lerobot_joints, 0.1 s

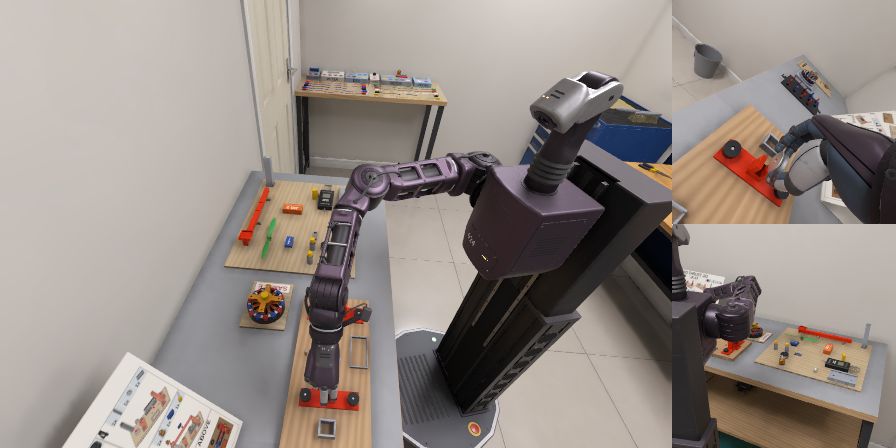R joints 94 -2 -114 68 114 -33 -16, 514 190 946, 0 0 -100, 24 97 0, 24, tips 13 20 104, 20 57 105, 5 58 105, -8 36 47, -18 35 42. Torso joints 686. Base. Camera 575 438 1614, -17 -73 -66, -98 19 4
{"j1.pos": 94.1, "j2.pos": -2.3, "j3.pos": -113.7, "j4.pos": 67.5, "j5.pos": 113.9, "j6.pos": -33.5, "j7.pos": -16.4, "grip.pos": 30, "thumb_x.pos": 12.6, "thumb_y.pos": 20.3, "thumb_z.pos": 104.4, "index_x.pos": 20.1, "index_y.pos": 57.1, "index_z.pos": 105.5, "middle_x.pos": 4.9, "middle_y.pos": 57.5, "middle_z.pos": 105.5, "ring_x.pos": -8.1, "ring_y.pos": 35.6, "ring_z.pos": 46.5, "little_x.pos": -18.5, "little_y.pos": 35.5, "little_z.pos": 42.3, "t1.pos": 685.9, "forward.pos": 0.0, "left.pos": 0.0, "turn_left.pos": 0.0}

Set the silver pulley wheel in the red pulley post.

{"j1.pos": 93.9, "j2.pos": -2.6, "j3.pos": -113.8, "j4.pos": 67.7, "j5.pos": 113.1, "j6.pos": -33.1, "j7.pos": -15.5, "grip.pos": 12, "thumb_x.pos": 13.8, "thumb_y.pos": 29.7, "thumb_z.pos": 102.5, "index_x.pos": 19.4, "index_y.pos": 51.9, "index_z.pos": 103.8, "middle_x.pos": 5.0, "middle_y.pos": 53.2, "middle_z.pos": 104.0, "ring_x.pos": -8.2, "ring_y.pos": 34.8, "ring_z.pos": 47.1, "little_x.pos": -18.2, "little_y.pos": 35.5, "little_z.pos": 42.3, "t1.pos": 685.0, "forward.pos": 0.0, "left.pos": 0.1, "turn_left.pos": 0.0}
